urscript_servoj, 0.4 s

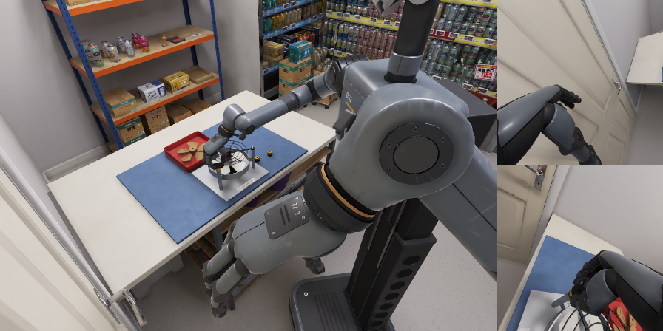R joints -5 58 -17 114 42 -51 19, 512 -339 165, -2 2 -100, 97 22 -1, 16, tips 17 27 124, 25 60 124, 6 60 125, -13 41 59. L joints -5 88 50 121 94 -97 28, 429 415 616, 0 0 -100, -100 0 0, 96, tips 17 13 122, 29 -106 123, 6 -107 125, -18 -107 121. Torso joints 863. Base. Camera 459 601 946, -6 -76 -65, -99 12 -5
servoj([-0.0856, 1.0085, -0.2899, 1.9904, 0.7322, -0.8829, 0.3327]) # right
rq_move(212) # right
set_thumb([0.017, 0.027, 0.124]) # right
set_index([0.025, 0.060, 0.124]) # right
set_middle([0.006, 0.060, 0.125]) # right
set_ring([-0.013, 0.041, 0.059]) # right
servoj([-0.0898, 1.5348, 0.8766, 2.1076, 1.6374, -1.7014, 0.4961]) # left
rq_move(0) # left
set_thumb([0.017, 0.013, 0.122]) # left
set_index([0.029, -0.106, 0.123]) # left
set_middle([0.006, -0.107, 0.125]) # left
set_ring([-0.018, -0.107, 0.121]) # left
set_torso([0.863])
set_base([0.000, 0.000, 0.0000])

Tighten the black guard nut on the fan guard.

servoj([-0.0286, 0.6295, -0.3258, 1.9554, 0.0099, -1.3980, 1.1530]) # right
rq_move(251) # right
set_thumb([0.018, 0.045, 0.119]) # right
set_index([0.024, 0.051, 0.121]) # right
set_middle([0.006, 0.051, 0.121]) # right
set_ring([-0.013, 0.041, 0.058]) # right
servoj([-0.0895, 1.5352, 0.8759, 2.1068, 1.6370, -1.7004, 0.4956]) # left
set_base([0.000, 0.000, 0.0003])
